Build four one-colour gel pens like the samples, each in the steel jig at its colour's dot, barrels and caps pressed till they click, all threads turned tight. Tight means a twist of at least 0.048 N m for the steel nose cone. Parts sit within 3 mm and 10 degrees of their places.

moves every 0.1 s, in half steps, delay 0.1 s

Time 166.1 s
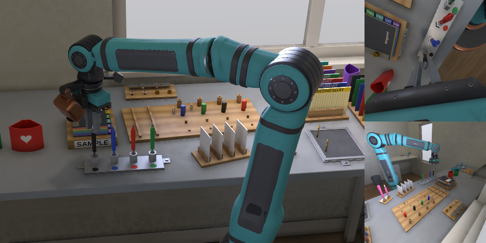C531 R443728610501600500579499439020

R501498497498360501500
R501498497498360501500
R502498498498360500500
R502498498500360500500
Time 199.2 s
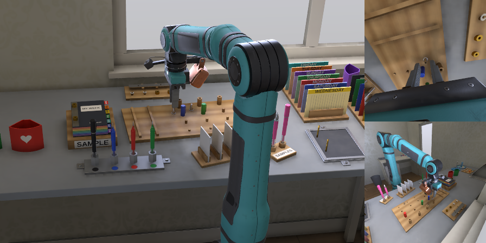C531 R500747682499600500479500598025

R500518498
R500534500
R500542500
R500532498
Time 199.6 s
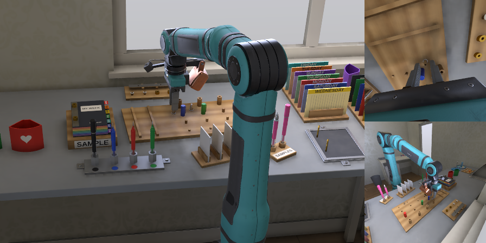C531 R500751682500600500479500598025

R500520498
R500510498
hold
R502502498
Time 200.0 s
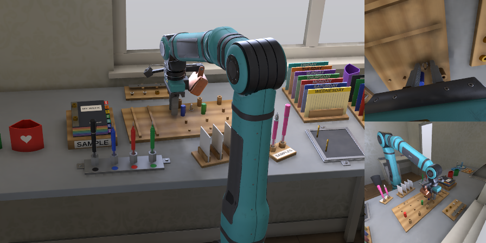C531 R500755682500600500479500598025

R502500498500500500475
hold
hold
hold
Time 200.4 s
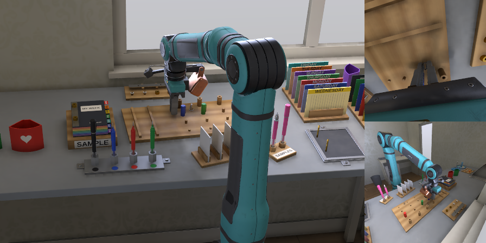C531 R500755682500600500479500598010

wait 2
R499474496500496500500
R496452489500492500500
R482428468500482500500
R468418443500472500500
R454416420500466500500
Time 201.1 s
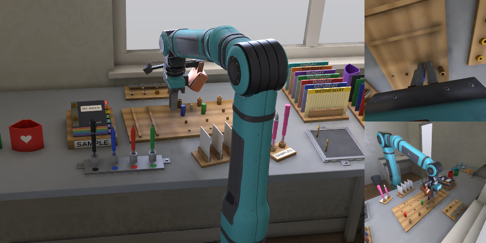C531 R499749680500600500475500597010

R446422408498462499500
R442428402497460501500
R440432401497460501500
R439436398499460502500
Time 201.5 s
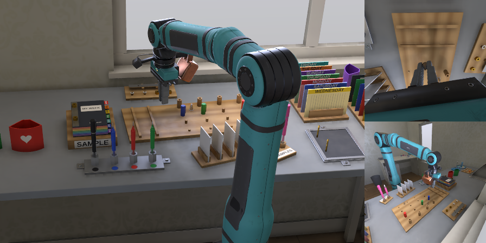C531 R490736666500600500455500589010

R438440395499460502500
R438444395499460502500
R437446393497460500500
R435448393497460500500
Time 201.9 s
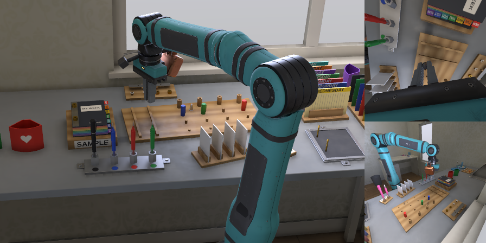C531 R480726649500600500436500577010

R435452392499460501500
R433456390499460501500
R433460389498462501500
R433470390498462501500
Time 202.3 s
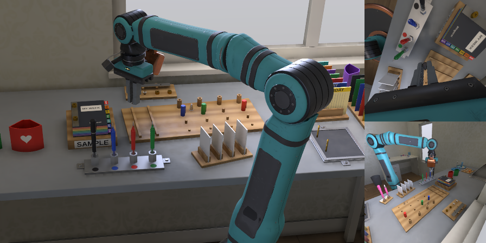C531 R469718632501600500420501560010

R435484394498464501500
R453512419498470501500
R469534448498480501500
R487534475
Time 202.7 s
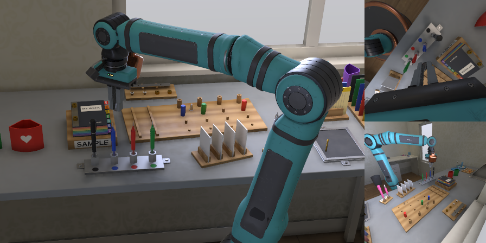C531 R458715615501600500409501541010

R495518489498496501500
hold
hold
hold
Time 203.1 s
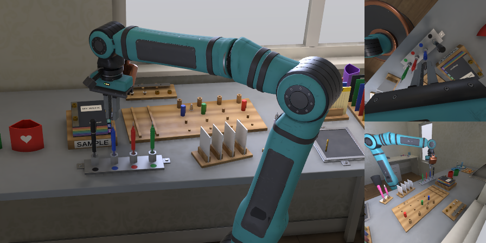C531 R456719612501600499407501537010

R499510498
R500522496
R500534496
R500538496
R501536497
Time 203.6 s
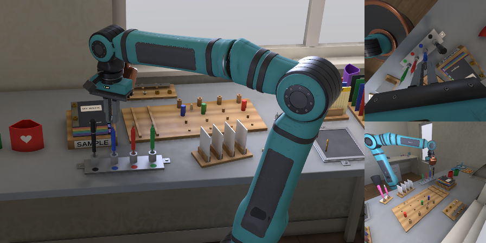C531 R456723612501600499407501537010

R501528497
R501516497
R501510497
hold
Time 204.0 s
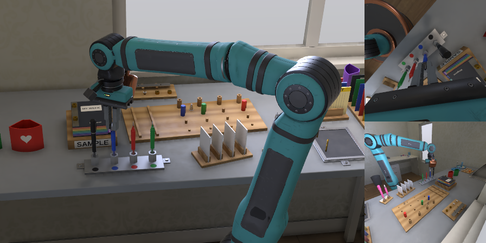C531 R456728611501600499407501537010

hold
hold
R501502497500542500500
R501502497501584497500
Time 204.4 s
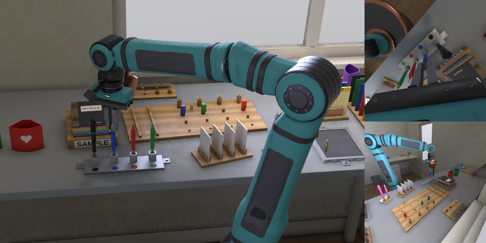C531 R456728611501600499407501538010

R501502497501618497500
R501502497501628497500
R500502497501632499500
R501502498501632498500
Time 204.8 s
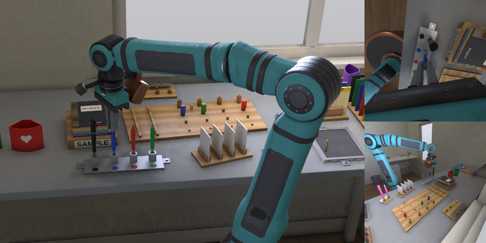C531 R456728612501600499449501586010

R501502498501632498500
R500502498499626498510
R500502498498590498500
hold
